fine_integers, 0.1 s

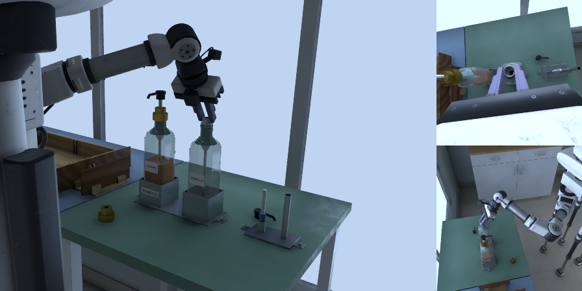R 848 -97 273, 58 -9 -81, -16 -99 0, 22. Base. Camera -139 -397 491, 93 25 -27, 27 -96 5
84830,-9708,27303,29340,-2400,9546,2170,0,0,0

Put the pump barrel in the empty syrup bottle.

84869,-9697,27233,29355,-2398,9523,3970,-20,9,0
